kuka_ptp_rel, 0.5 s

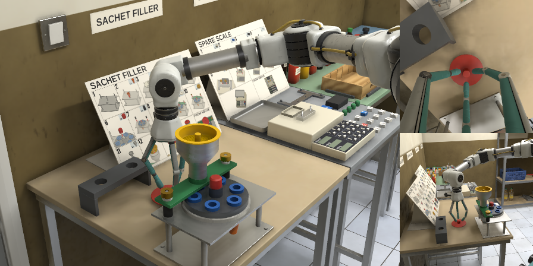R joints 71 62 -83 75 -96 78 12, 551 -422 42, -1 0 -100, -100 -2 0, 34, tips 0 -23 199, 20 11 200, -21 12 199. Torso joints 431. Base. Camera 261 724 776, 16 -88 -44, -98 -17 -1

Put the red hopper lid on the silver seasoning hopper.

PTP_REL {A1 -1.14, A2 -0.32, A3 -0.16, A4 -0.62, A5 -0.19, A6 -1.31, A7 -0.23}
GRIP(15.6)
SET_thumb({thumb_x 0.0, thumb_y 8.4, thumb_z 0.0})
SET_index({index_x -7.7, index_y -4.9, index_z 0.0})
SET_middle({middle_x 4.3, middle_y -2.7, middle_z 0.0})
